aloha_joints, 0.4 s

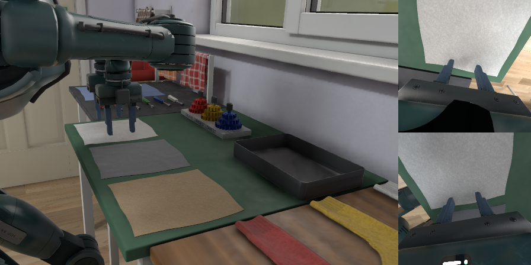R joints 85 -19 -98 83 85 -85 9, 292 182 28, 1 -2 -100, 100 7 1, 49. L joints 48 88 -62 137 78 -81 -37, 283 325 32, 0 0 -100, -100 -7 0, 49. Torso joints 267. Base. Camera 130 -728 327, 37 87 -32, 92 -38 3
[0.832, 1.539, -1.086, 2.398, 1.370, -1.413, -0.637, 0.45, 1.475, -0.336, -1.707, 1.445, 1.486, -1.481, 0.151, 0.45, 0.267, 0.000, 0.000, 0.000]

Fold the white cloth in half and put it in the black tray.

[0.805, 1.532, -1.107, 2.385, 1.332, -1.384, -0.636, 0.45, 1.458, -0.326, -1.722, 1.450, 1.470, -1.461, 0.150, 0.45, 0.267, 0.000, 0.000, 0.000]
